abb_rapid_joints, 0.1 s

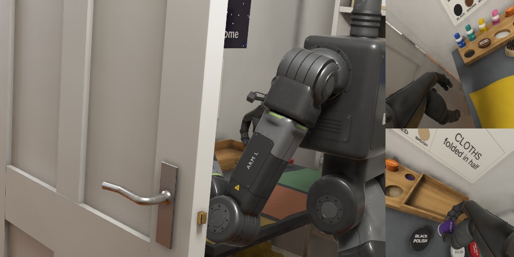R joints 31 64 -38 108 37 -72 59, 473 -390 97, 0 0 -100, 93 -37 0, 27, tips 15 25 124, 24 65 125, 6 68 125, -10 42 56, -22 42 51. L joints 12 18 -10 127 9 -98 22, 417 220 102, 0 0 -100, -100 -7 0, 57, tips 15 -11 124, 24 -83 125, 6 -83 126, -10 -40 66, -21 -39 60. Torso joints 349. Base. Camera -520 1343 537, 57 -80 -20, -80 -59 8
T_ROB_R: MoveAbsJ [31.5,64.1,-38.4,108.2,36.7,-71.5,58.8], vmax, fine, tool0;
T_ROB_R: g_MoveTo 26.7;
T_ROB_R: Set_thumb [14.9,25.0,124.2];
T_ROB_R: Set_index [23.5,65.0,124.9];
T_ROB_R: Set_middle [5.9,68.3,125.0];
T_ROB_R: Set_ring [-9.8,42.4,56.2];
T_ROB_R: Set_little [-21.9,41.6,51.5];
T_ROB_L: MoveAbsJ [11.9,18.3,-10.2,126.6,9.4,-98.1,21.9], vmax, fine, tool0;
T_ROB_L: g_MoveTo 56.9;
T_ROB_L: Set_thumb [15.2,-10.8,124.5];
T_ROB_L: Set_index [23.7,-82.7,125.4];
T_ROB_L: Set_middle [6.4,-82.7,125.5];
T_ROB_L: Set_ring [-9.7,-40.0,66.4];
T_ROB_L: Set_little [-21.3,-38.8,59.9];
Set_torso [349.4];
Set_base [0.0,0.0,0.0];

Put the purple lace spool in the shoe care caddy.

T_ROB_R: MoveAbsJ [36.6,57.0,-40.4,103.4,35.0,-72.9,53.8], vmax, fine, tool0;
T_ROB_R: g_MoveTo 12.1;
T_ROB_R: Set_thumb [16.2,35.4,122.0];
T_ROB_R: Set_index [22.7,59.6,123.4];
T_ROB_R: Set_middle [5.9,62.6,123.2];
T_ROB_R: Set_ring [-9.9,42.6,55.9];
T_ROB_R: Set_little [-21.5,41.6,51.5];
T_ROB_L: Set_thumb [15.4,-10.9,124.5];
T_ROB_L: Set_index [23.7,-82.9,125.4];
T_ROB_L: Set_middle [6.3,-83.1,126.0];
T_ROB_L: Set_little [-21.5,-38.9,59.6];
